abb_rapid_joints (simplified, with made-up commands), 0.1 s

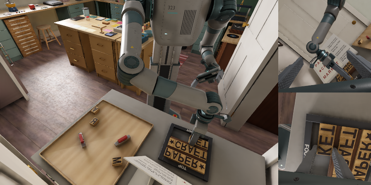R joints 71 6 -98 81 -108 78 14, 570 61 874, 0 0 -100, 90 -43 0, 44. L joints -42 13 -4 137 111 -21 36, 360 129 1059, 83 -54 15, -32 -67 -67, 128. Torso joints 848. Base. Camera 968 -223 1530, -75 1 -66, 0 100 2
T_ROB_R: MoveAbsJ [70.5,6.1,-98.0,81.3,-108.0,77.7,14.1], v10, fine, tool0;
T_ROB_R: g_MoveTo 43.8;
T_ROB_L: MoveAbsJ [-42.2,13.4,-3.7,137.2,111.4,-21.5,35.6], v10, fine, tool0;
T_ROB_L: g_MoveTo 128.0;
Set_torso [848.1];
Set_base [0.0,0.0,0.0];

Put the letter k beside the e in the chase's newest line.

T_ROB_R: MoveAbsJ [70.6,5.9,-98.0,81.0,-107.9,77.7,13.9], v20, fine, tool0;
T_ROB_R: g_MoveTo 53.8;
T_ROB_L: MoveAbsJ [-42.2,13.5,-3.7,137.2,111.4,-21.4,35.7], v10, fine, tool0;
